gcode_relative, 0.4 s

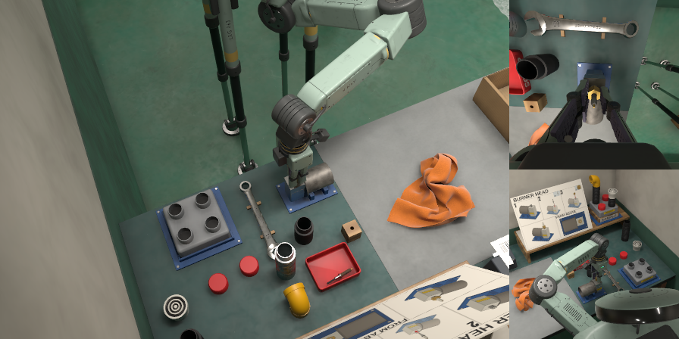R 664 -154 110, 0 0 -100, -100 -9 0, 18. Camera 1213 -384 1184, -49 12 -87, 35 93 -7

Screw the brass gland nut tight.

G91 G1 X0.0 Y0.0 Z0.0 A0.0 B0.0 C-44.4 S0.0
